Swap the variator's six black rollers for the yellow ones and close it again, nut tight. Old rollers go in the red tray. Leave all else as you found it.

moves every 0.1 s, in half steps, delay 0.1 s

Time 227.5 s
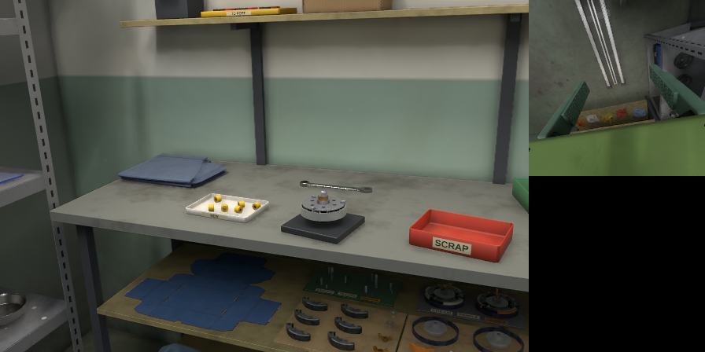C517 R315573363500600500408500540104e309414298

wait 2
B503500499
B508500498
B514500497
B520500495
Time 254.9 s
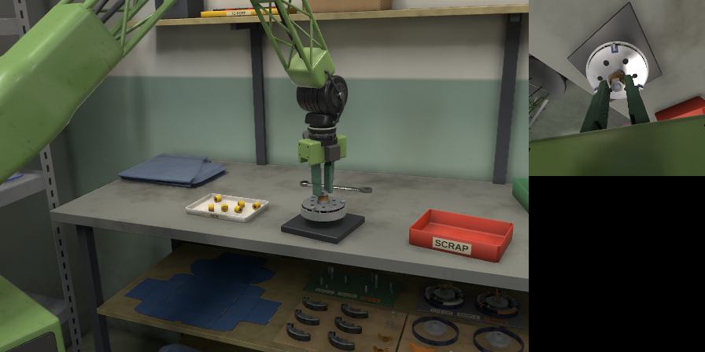C517 R528609550500600500590500544025e478457496

R500500500500576498500
R500500500500550498500
R500500500500518500500
hold
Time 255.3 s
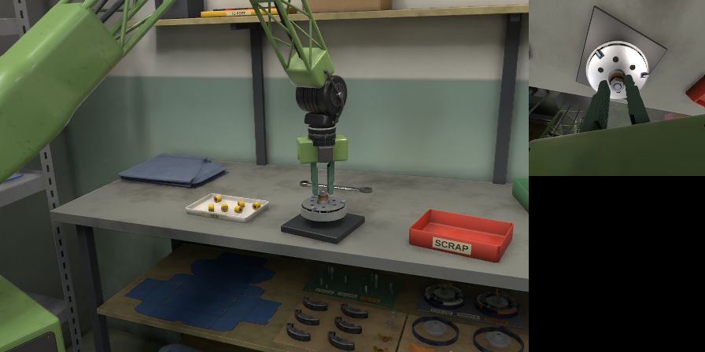C517 R528609550500600500600500508025e478457496

R500500500500500500475
hold
R500500500
hold
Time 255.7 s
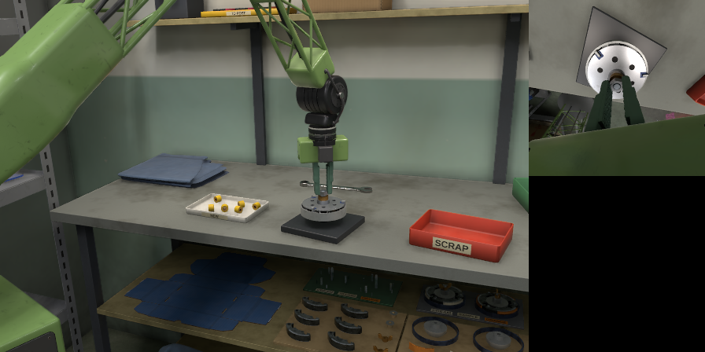C517 R528609550500600500600500508017e478457496

hold
hold
hold
hold
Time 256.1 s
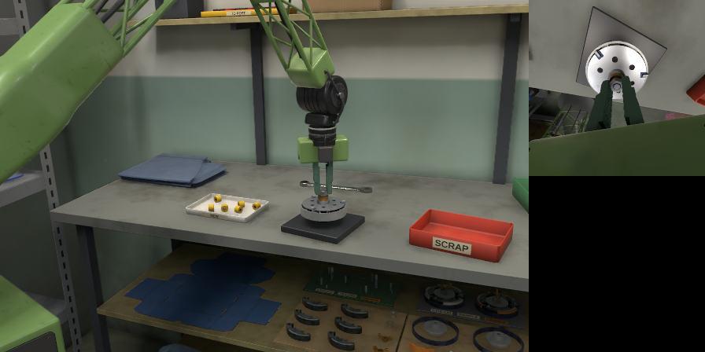C517 R528609550500600500600500508017e478457496

R500500500500464500500
R500500500500430500500
R500500500500420500500
R500500500500420500500
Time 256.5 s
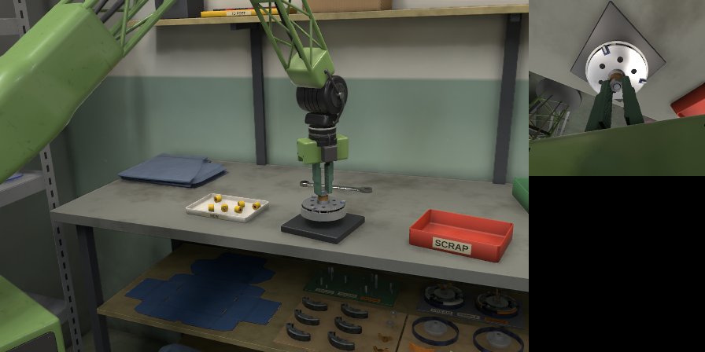C517 R528609550500600500588500548017e478457496

R500500500500420500500
R500500500500420500500
R500500500500420500500
R500500500500420500500
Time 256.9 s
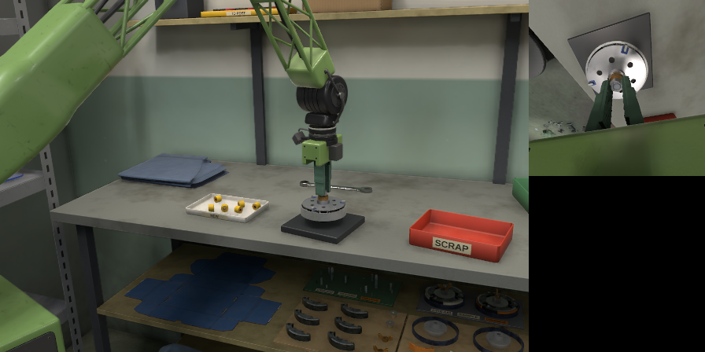C517 R528609550500600500544500590017e478457496

R500500500500420500500
R500498500500420500500
R500498500500420500500
R500498500500420500500
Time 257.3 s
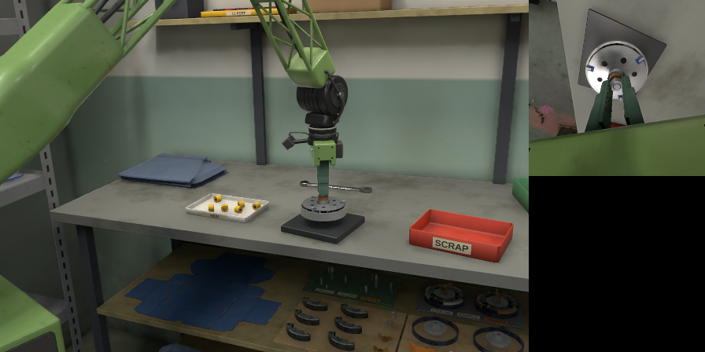C517 R528609550500600500484500599017e478457496

R500498500500420500500
R500498502500418500500
R500498502500418500500
R500498500500420500500
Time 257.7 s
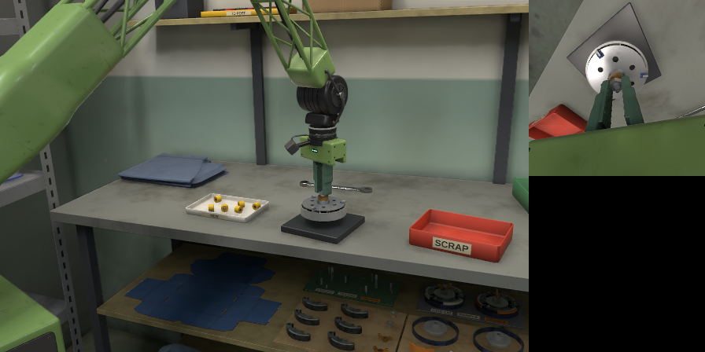C517 R528609550500600500429500571017e478457496

R500498500500420500500
R500498500500420500500
R500498502500420500500
R500498502500420500500
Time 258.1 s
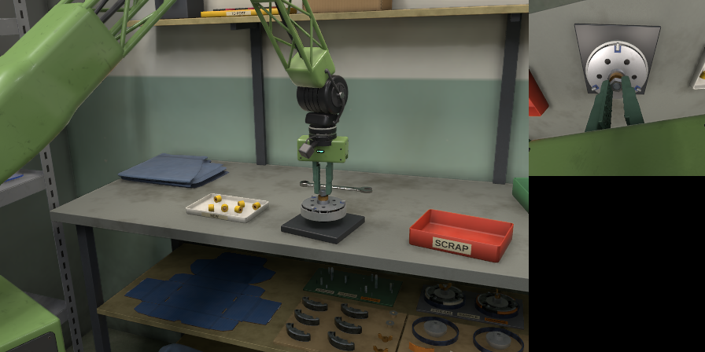C517 R528609550500600500401500517017e478457496

R500498502500420500500
R500496500500420500500
R500496500500420500500
R500496502500420500500
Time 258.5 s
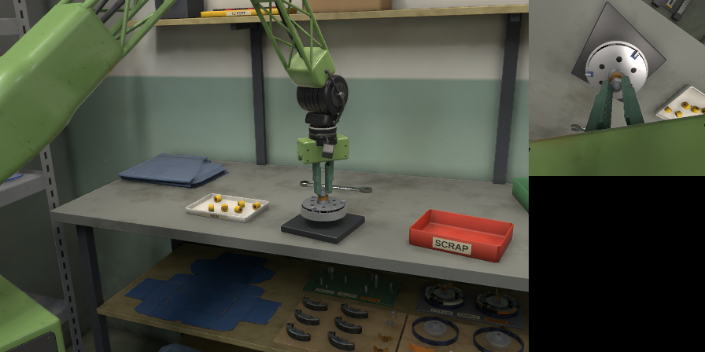C517 R528609550500600500410500457017e478457496

R500496502500418500500
R500496502500418500500
R500496500500420500500
R500496500500420500500
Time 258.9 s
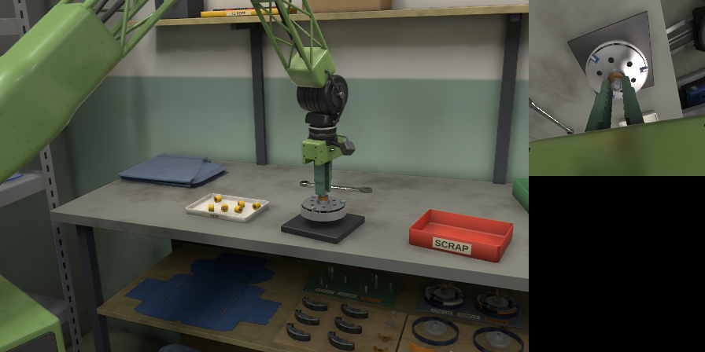C517 R528608550500600500452500412017e478457496

R500496502500420500500
R498496501500420500500
R500496502500420500500
R500496500500420500500
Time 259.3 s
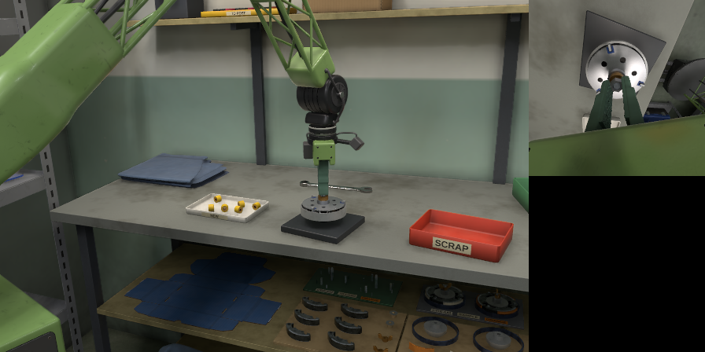C517 R528608550500600500512500401017e478457496

R500494500500420500500
R498494500500430500500
R498494501500460500500
hold
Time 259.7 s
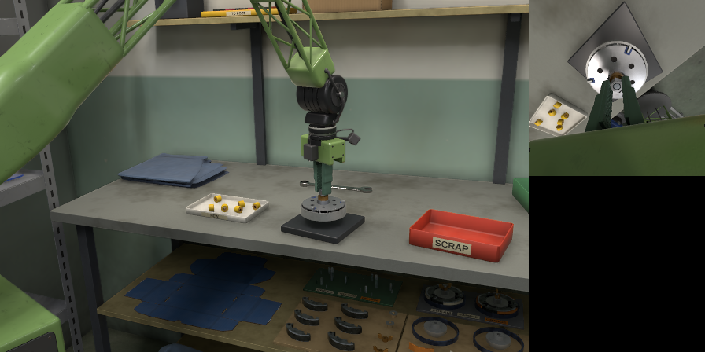C517 R528608550500600500556500417017e477456496

hold
R500496500500500500510
R500496500500500500508
hold
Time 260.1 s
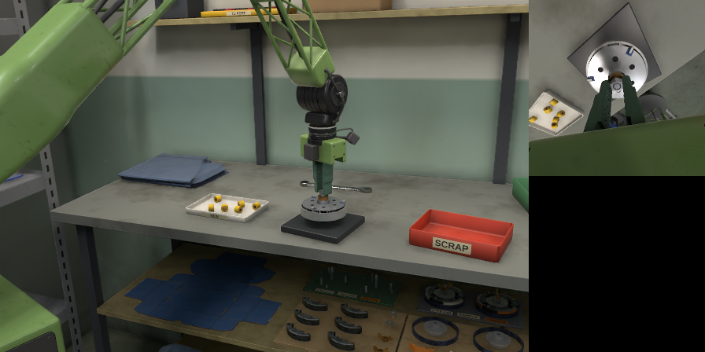C517 R528608550500600500557500418027e477456496

hold
R500500500500502500500
R500500500500526500500
R498500500500558500500
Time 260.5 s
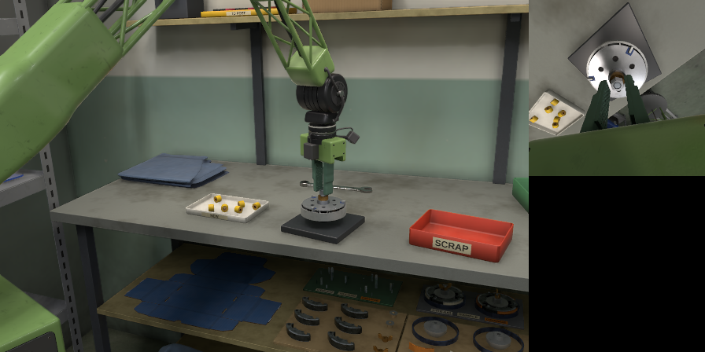C517 R528608550500600500550500414025e477456496

R500500500500576500500
R500500500500580500500
R500502500500580500500
R500502500500580500500
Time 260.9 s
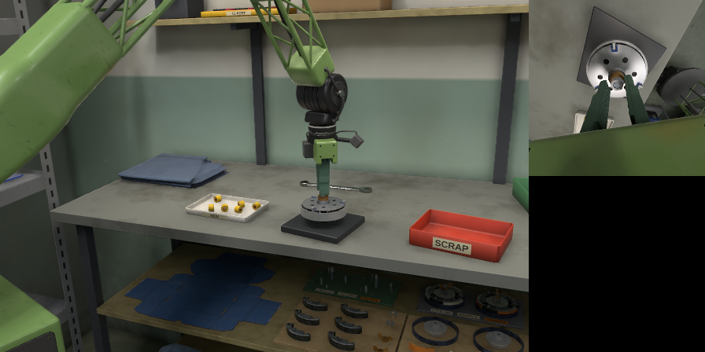C517 R528608550500600500493500400025e477456496

R500500500500580500500
R500500500500580500500
R500500500500580500500
R500500500500580500500
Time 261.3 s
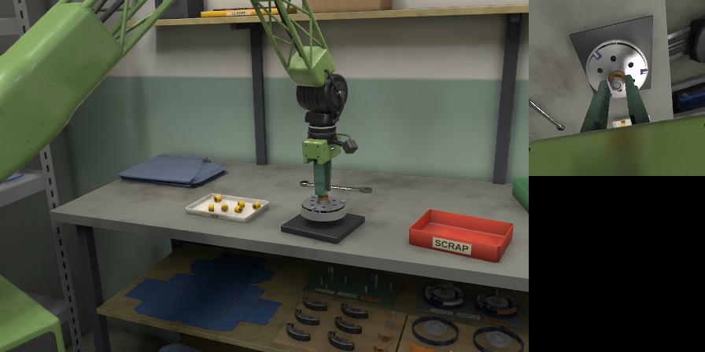C517 R528608550500600500436500423025e477456496

R500500500500580500500
R500500500500580500500
R500500500500582500500
R500500500500582500500
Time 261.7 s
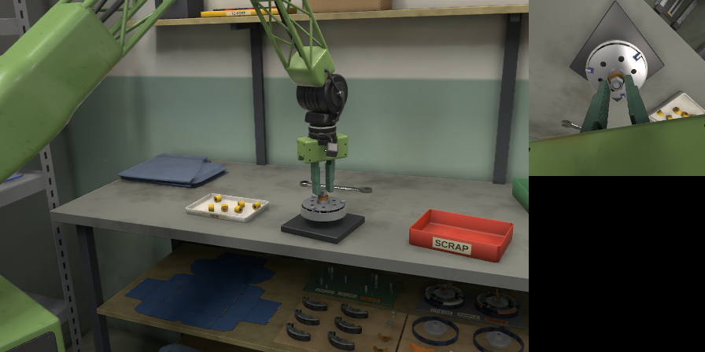C517 R528608550500600500403500475025e477456496

R500500500500580500500
R500500500500580500500
R500500500500580500500
R500500500500580500500
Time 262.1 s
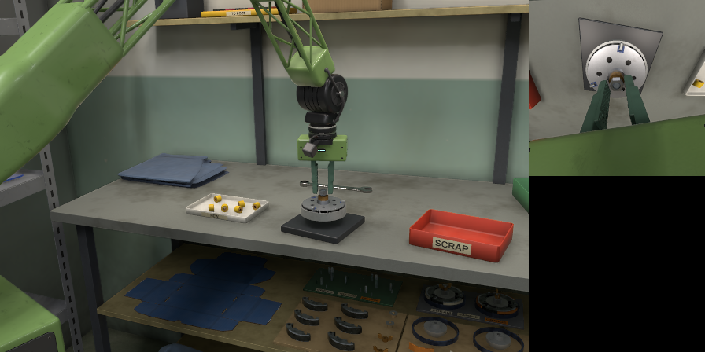C517 R528608550500600500406500535025e477456496

R500500500500580500500
R500500500500580500500
R500502500500580500500
R500502500500580500500
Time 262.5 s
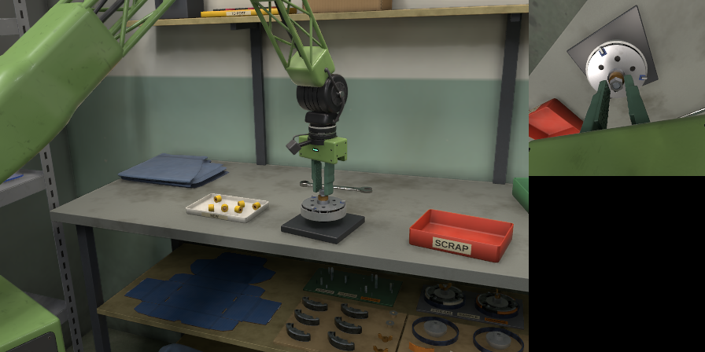C517 R528608550500600500444500583025e477456496

R500500500500580500500
R500500500500580500500
R500500500500580500500
R500500500500580500500
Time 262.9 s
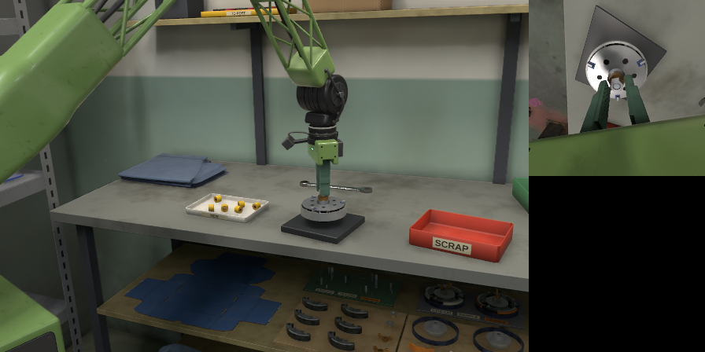C517 R528608550500600500503500600025e478457496

R500500500500580500500
R500500500500580500500
R500500500500580500500
R500500500500582500500
